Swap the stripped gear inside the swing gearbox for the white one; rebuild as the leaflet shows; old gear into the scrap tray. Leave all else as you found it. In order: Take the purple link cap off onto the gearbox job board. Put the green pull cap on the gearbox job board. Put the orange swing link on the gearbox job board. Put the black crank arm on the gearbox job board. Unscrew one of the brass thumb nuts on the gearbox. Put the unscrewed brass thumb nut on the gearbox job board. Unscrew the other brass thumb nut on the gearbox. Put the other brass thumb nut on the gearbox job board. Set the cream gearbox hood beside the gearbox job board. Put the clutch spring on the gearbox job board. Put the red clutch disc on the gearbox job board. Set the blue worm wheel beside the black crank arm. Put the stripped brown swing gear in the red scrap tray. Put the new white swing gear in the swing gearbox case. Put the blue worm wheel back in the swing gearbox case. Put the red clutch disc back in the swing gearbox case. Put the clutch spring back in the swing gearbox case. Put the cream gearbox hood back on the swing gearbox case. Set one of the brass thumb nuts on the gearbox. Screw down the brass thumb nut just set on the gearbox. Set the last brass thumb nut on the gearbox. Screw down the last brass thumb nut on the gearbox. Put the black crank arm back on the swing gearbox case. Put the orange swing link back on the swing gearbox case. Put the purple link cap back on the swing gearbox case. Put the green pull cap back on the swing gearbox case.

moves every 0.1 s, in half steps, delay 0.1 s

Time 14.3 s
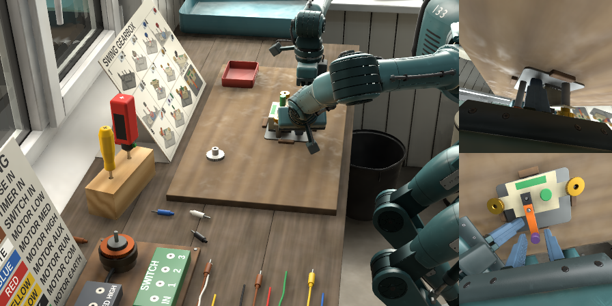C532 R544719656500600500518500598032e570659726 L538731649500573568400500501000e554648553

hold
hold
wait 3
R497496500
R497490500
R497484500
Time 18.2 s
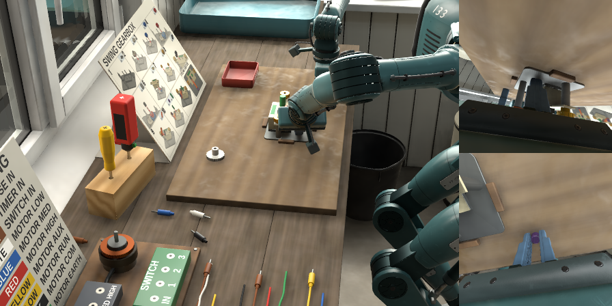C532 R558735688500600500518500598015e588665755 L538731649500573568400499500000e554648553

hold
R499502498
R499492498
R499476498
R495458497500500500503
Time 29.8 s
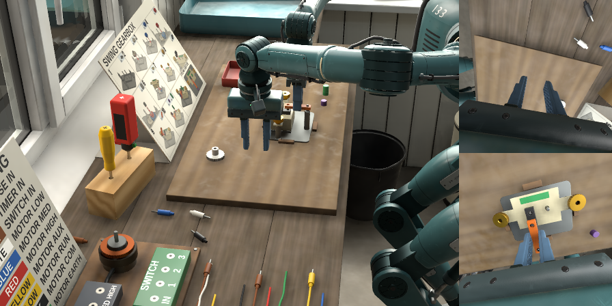C532 R538719656500600500520500598013e569658725 L510705589500600500402500518032e565637541

R500478500
hold
hold
R503498529
R510496559e522492555
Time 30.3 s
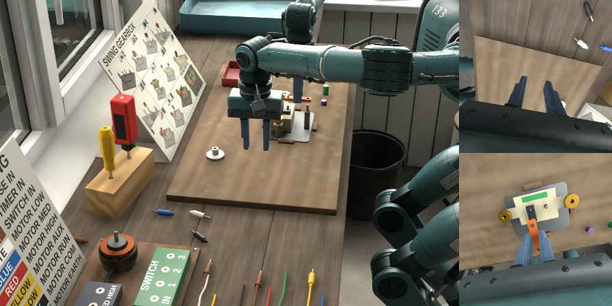C532 R538714657500600500520500598013e569656725 L510705589500600500402500518032e565637541

R513500585e532494574
R515508597e542500582
R515518594
R512526581
R509540565
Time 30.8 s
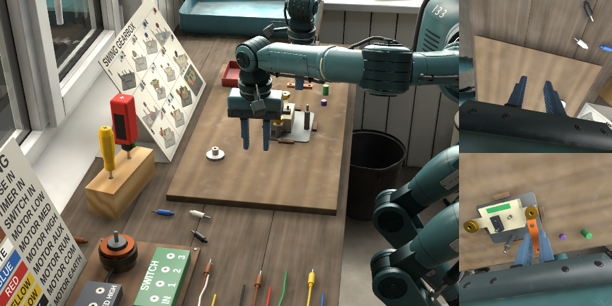C532 R541716677500600500520501598013e578656743 L510705589500600500402500518032e565637541

R508554551
R506566536
R503568523
R500552513
R499532506
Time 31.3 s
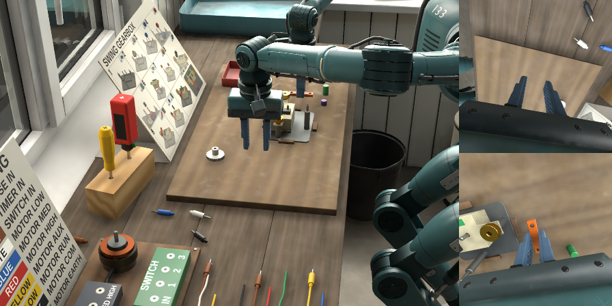C532 R543730690500600500519500598013e584664751 L510705589500600500402500518032e565637541

R500518500e499502498
R500512500
hold
hold
hold
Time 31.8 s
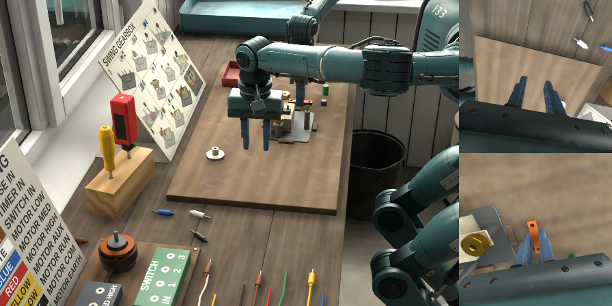C532 R543735691500600500519500598013e585665751 L510705589500600500402500518032e565637541

R500500500500500500512
hold
hold
hold
R500494500
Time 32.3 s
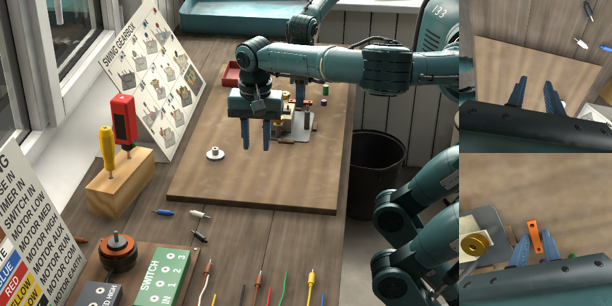C532 R543735691500600500519500598025e585665751 L510705589500600500402500518032e565637541

R500482500
R498460494500500500503
R495438484
R489428470
R483434457
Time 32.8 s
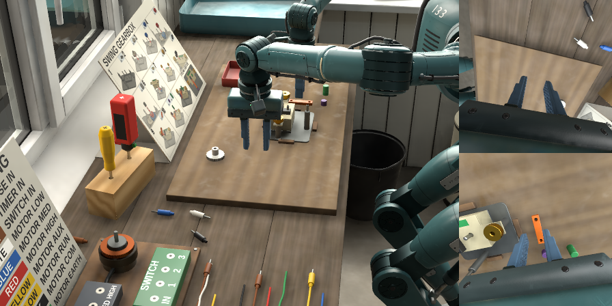C532 R542725688500600500520500598028e584662751 L510705589500600500402500518032e565637541

R477450444
R472470435e462482444
R468486423e459486431
R465492413
R466496414
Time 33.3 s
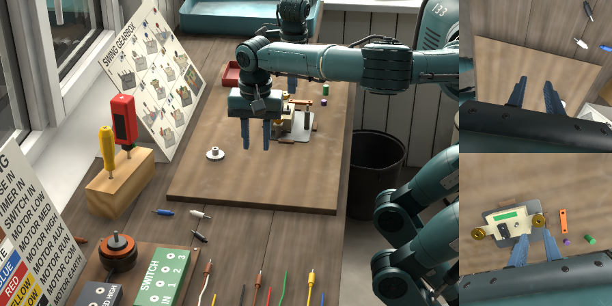C532 R535716671500600500520500598028e575656738 L510705589500600499402500518032e565637541

R469494430
R480498454 L500500500
R491498479
hold
hold
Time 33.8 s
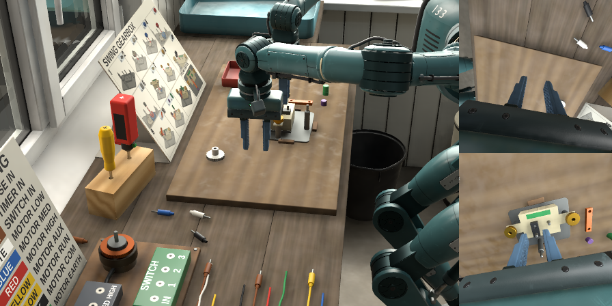C532 R530715658500600500520500598028e568657722 L510705589500600500402500518032e565637541

R500518500
R500534500
R500538500
R500530500500502500500
R500522500
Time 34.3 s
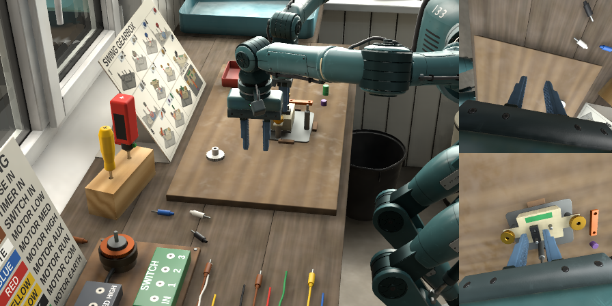C532 R530721658500600500520500598028e568660722 L510705589500600500402500518032e565637541

R500516500
R500508500
hold
hold
R500500500500500500472
hold
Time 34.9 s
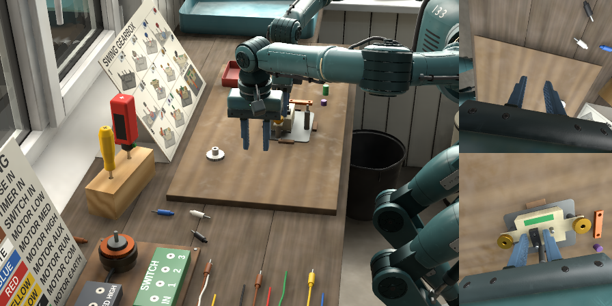C532 R530724658500600500520500598028e568662722 L510705589500600500402500518032e565637541

hold
hold
hold
hold
R500490500
R500472500e501478502 Le498500501
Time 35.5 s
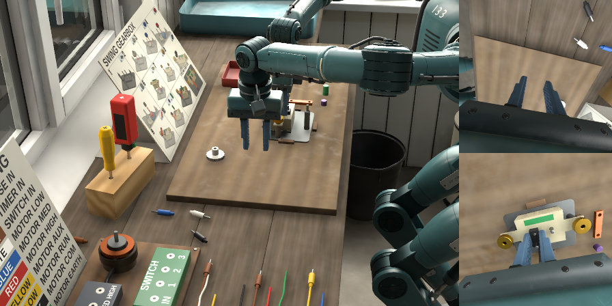C532 R530724658500600500520500598015e568662722 L510705589500600500402500518032e565637541

R500468500
hold
R500496500
hold
hold
R510494525
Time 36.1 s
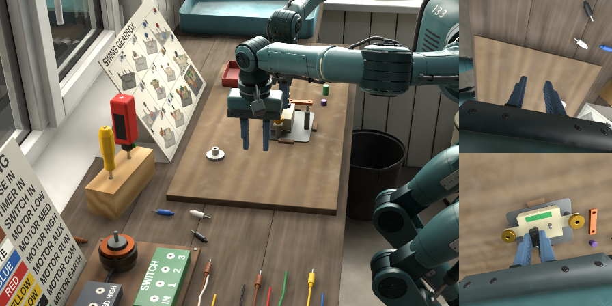C532 R530719658500600500520500598015e568658722 L510705589500600500402500518032e565637541

R522488552
R529486577
R535490587
R538500593e547496586
R538512593499498498500e553498583
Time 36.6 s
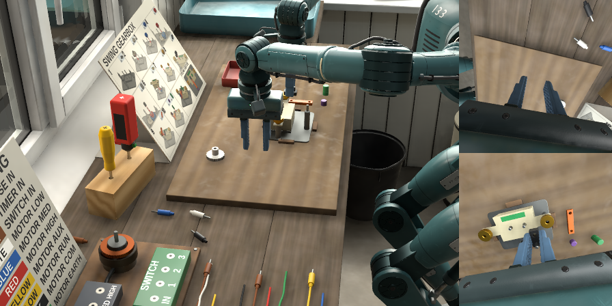C532 R534717670499600500520500598015e574657737 L510705589500600500402500518032e565637541

R538528590
R535538587
R533542581
R530540574
R523544556
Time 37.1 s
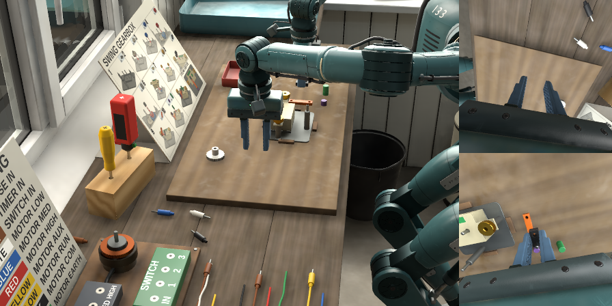C532 R545724696500600499519501598015e589660757 L510705589500600500402500518032e565637541

R516546536
R507538518502498499500
R502526506
R500516500
R500512500
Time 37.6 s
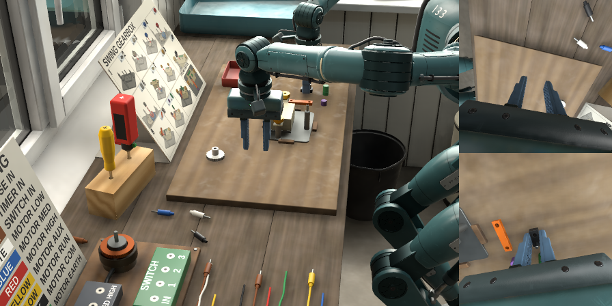C532 R549734705501600500519500598015e595665762 L510705589500600500402500518032e565637541

hold
hold
R500502500500500500512
hold
hold
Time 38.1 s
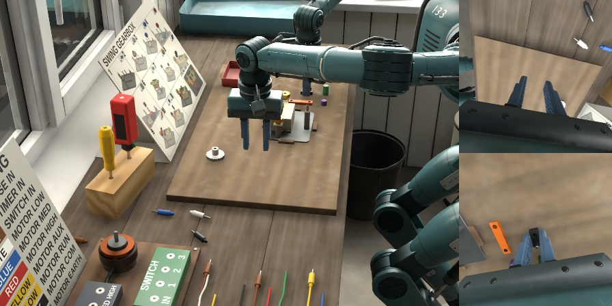C532 R549735705500600500519500598017e595665762 L510705589500600500402500518032e565637541

hold
R500496500
R500476500
R499454498500502500511e500472503
R495444494500508500500 Le500498500
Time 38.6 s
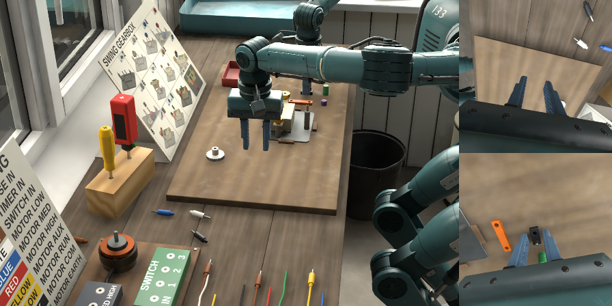C532 R549732705500600500519500598027e596665762 L510705589500600500402500518032e565637541

R490448485500514500500e489478493
R482458471500518500500e476490481
R475472456500520500500e463492468
R462470441500522500500
R456472430500526500500
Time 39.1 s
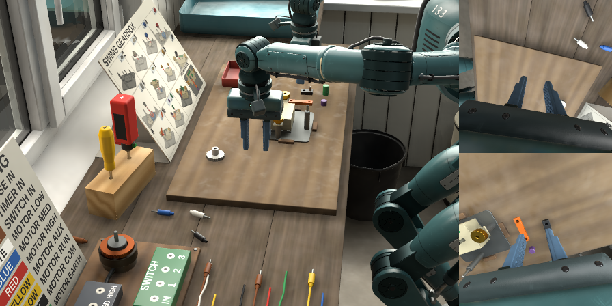C532 R544721697500600500533500594038e591659758 L510705589500600500402500518032e565637541

R455480426500528500500
R455486426500526500500
R461492436500522500500
R472498453500518500500
R484500474
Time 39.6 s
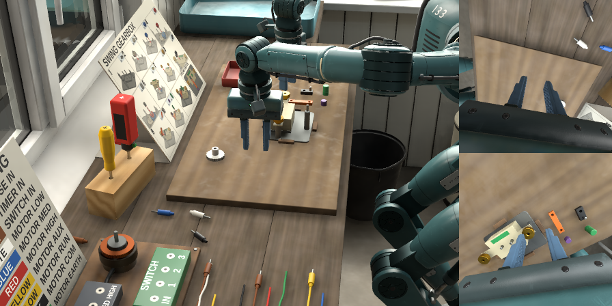C532 R533716679501600500553499585038e577657741 L510705589500600500402500518032e565637541

hold
hold
hold
R501520502
R501538502500500503500e500514503
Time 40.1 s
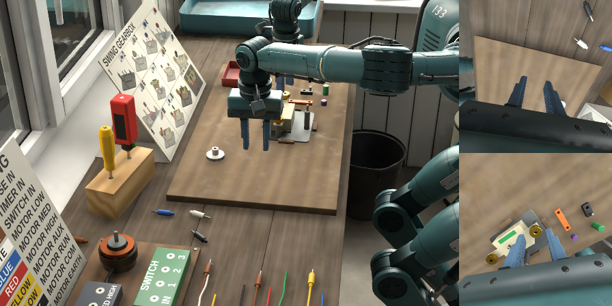C532 R531717677500600500555500583038e575657738 L510705589500600500402500518032e565637541

R501536502e500512503
R498518501500500500462e498506501
R500508500e499504498
R500502500500500500500e500498500
hold
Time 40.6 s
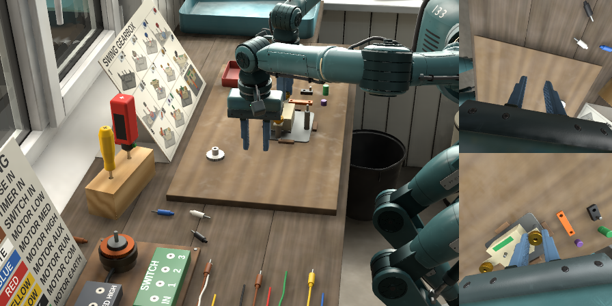C532 R532723678500600500555500583023e575660738 L510705589500600500402500518032e565637541

R500500500500492500500
R500500500500452500500
R500500500500410500500
R500500500500388500500e498500501
R500500500500384500500
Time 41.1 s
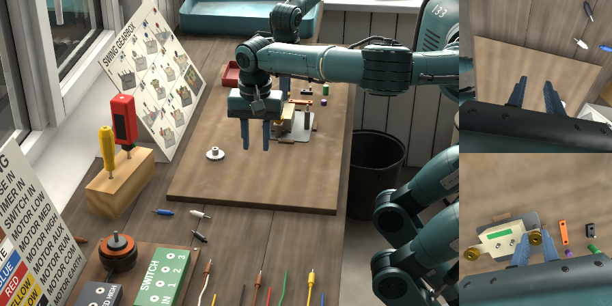C532 R532723678500600500515500599022e575660738 L510705589500600500402500518032e565637541

R500500500498382501500
R500500500498382501500e500498503
R500500500498384501500
R500500500500384500500
R500500500500382500500e498500501
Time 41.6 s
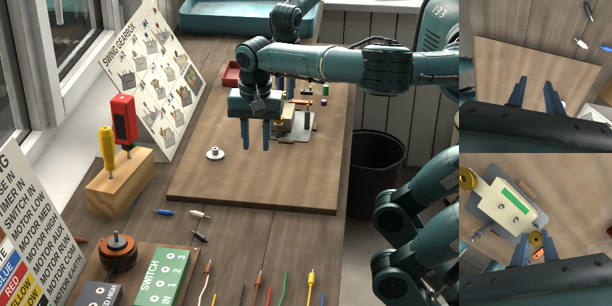C532 R532723677500600500421500562022e575660738 L510705589500600500402500518032e565637541

R500500500498382501500
R498500501498382501500e498498501
R498500501498382501500
R500500500501382502500
R500500500500382503500e498498501
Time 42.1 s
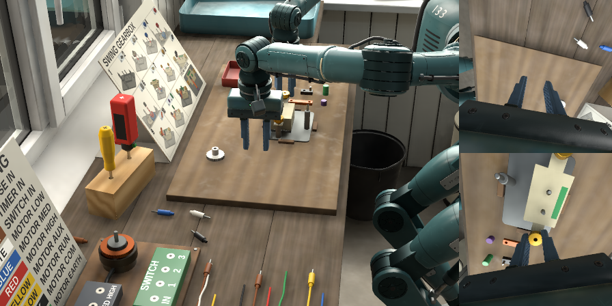C532 R532723678501600500408501460022e575660738 L510705589500600500402500518032e565637541

R500500500498382501500
R500500500498382501500
R499500498498382501500e498498501
R499500498498382501500
R499500498498384501500
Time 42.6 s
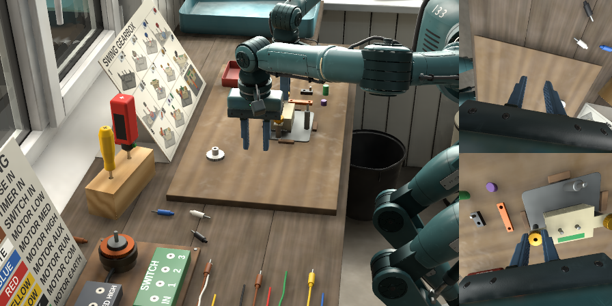C532 R532723678500600500491500400022e575660738 L510705589500600500402500518032e565637541

R500500500498390501500e500500503
R500500500500430500500
R500500500500472500500
hold
hold
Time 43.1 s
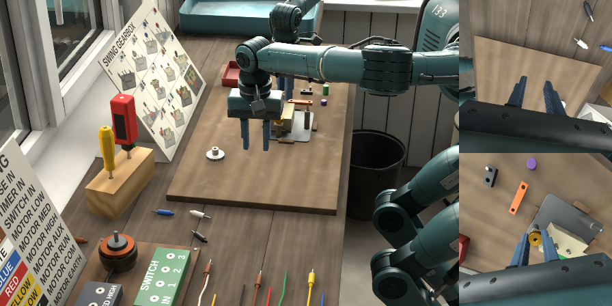C532 R532723678500600501552500414022e575660738 L510705589500600500402500518032e565637541

R500500500500500500510
R500500500500500500509
hold
hold
R500500500500508500500
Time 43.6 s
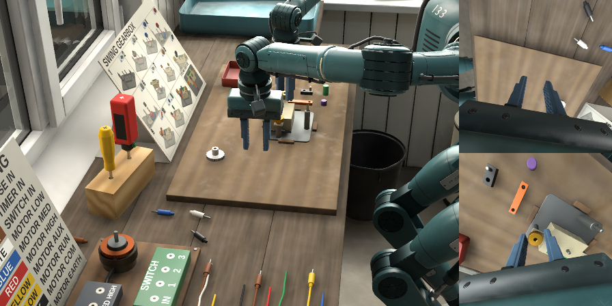C532 R532723678500600501552500415031e575660738 L510705589500600500402500518032e565637541

R500500500500548500500
R500500500500590500500
R500500500500612500500e498498501
R500500500500616500500
R500498500500616500500
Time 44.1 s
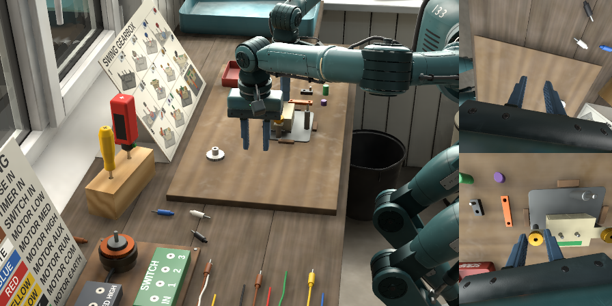C532 R532723678500600500501500400031e575660738 L510705589500600500402500518032e565637541

R500500500500616500500e498500501
R500500500500616500500
R500500500500616500500e498498501
R500500500500616500500
R500500500500616500500e498498501
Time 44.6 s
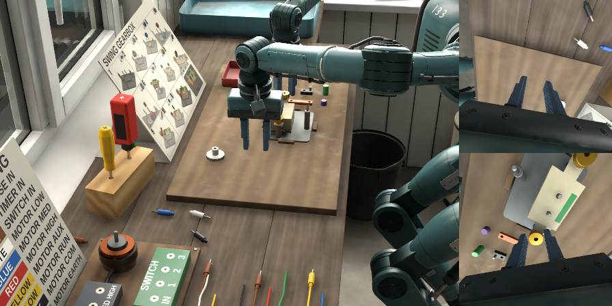C532 R532723678500600500409500459031e575660738 L510705589500600500402500518032e565637541

R502500499499618498500
R500500500499616498500
R500500500500616500500e498498501
R500500500500616500500
R500500500500616500500
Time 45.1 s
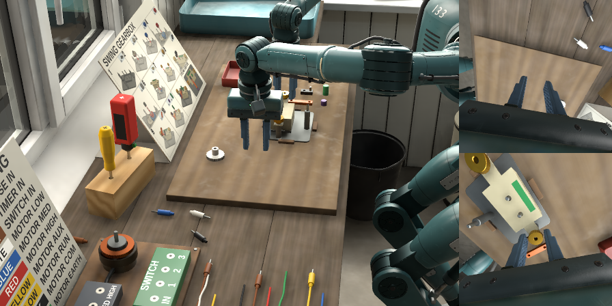C532 R532723678500600500420500560031e575660739 L510705589500600500402500518032e565637541

R500502500499616498500e499498498
R500500500499616498500
R500498500500616500500
R500500500502616499500e499500498
R500500500500616500500
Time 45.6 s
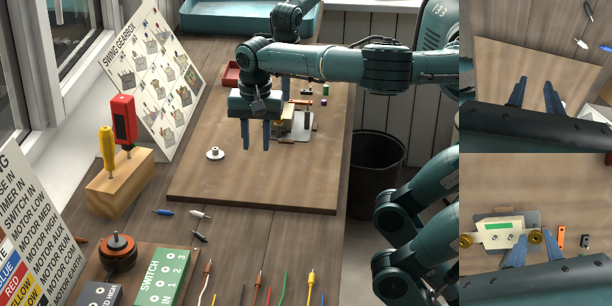C532 R532723678500600500513500599031e575660739 L510705589500600500402500518032e565637541

R500500500500616500500
R500500500500616500500e500498503
R500500500500616500500
R500500500500616500500
R500500500499616498500e500498503
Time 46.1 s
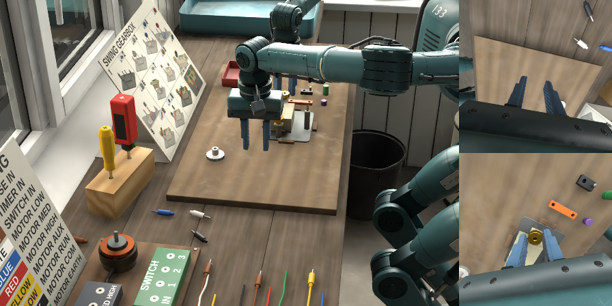C532 R532723678500600500593500537031e575660738 L510705589500600500402500518032e565637541

R500500500500608500469
R500500500500570500500
hold
hold
R500500500500492500500
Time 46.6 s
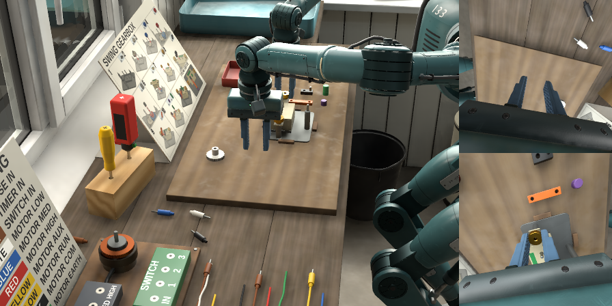C532 R532723678500600500597500476022e575660738 L510705589500600500402500518032e565637541

R500500500500454500500
R500500500500410500500e498498501
R500500500500388500500
R500500500500384500500
R500500500500384500500e498500501
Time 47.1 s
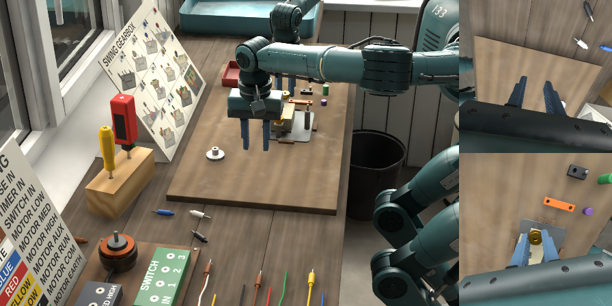C532 R532723678500600500592500539022e575660738 L510705589500600500402500518032e565637541

R500500500498384501500
R500500500498384501500e500498503
R500500500500384500500
R500500500500382500500e498498501
R500500500498382501500
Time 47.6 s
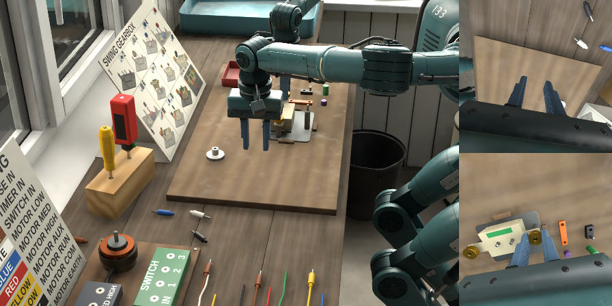C532 R532723678500600500512500599022e575660738 L510705589500600500402500518032e565637541

R500500500498384501500
R500500500498384501500e498498501
R500500500500384500500
R500500500500384500500
R500500500500384500500e498500501
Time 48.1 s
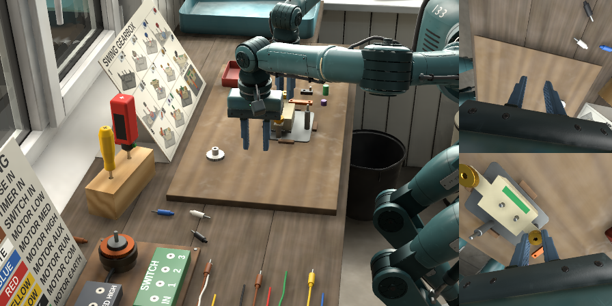C532 R532723678500600500419500559022e575660738 L510705589500600500402500518032e565637541

R500500500500384500500
R500500500500384500500
R500500500498384501500e498498501
R500500500498382501500
R500500500500384500500
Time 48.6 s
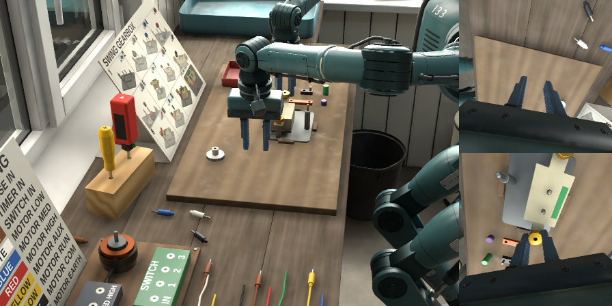C532 R532723678500600500409500459022e575660738 L510705589500600500402500518032e565637541

R500500500500384500500e498500501
R500500500498384501500
R500500500498384501500e500498503
R500500500498382501500
R500500500498384501500
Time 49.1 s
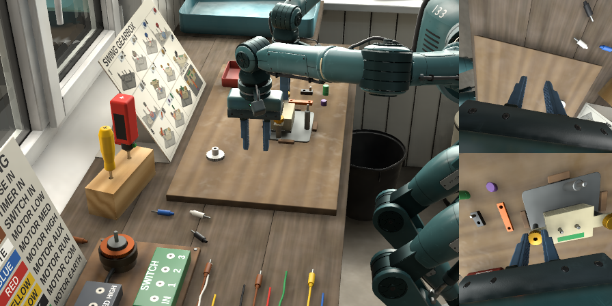C532 R532723678500600500491500400022e575660738 L510705589500600500402500518032e565637541

R500500500498392501500e500500503
R500500500498430501500
hold
R500500500500496500500
hold
